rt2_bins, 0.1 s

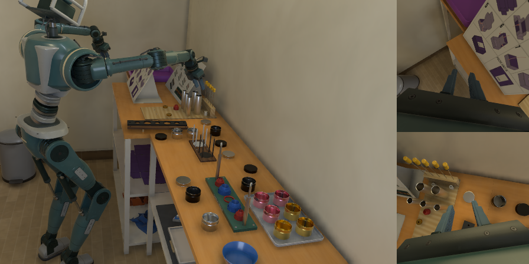R 719 -270 229, 50 -5 -87, -8 -100 1, 42. L 593 473 229, 48 14 -87, 25 -97 -1, 27. Base. Camera -697 -1579 830, 67 61 -41, 70 -71 9

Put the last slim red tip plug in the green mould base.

0 128 128 128 128 128 128 159 128 128 128 128 128 128 191 130 137 135
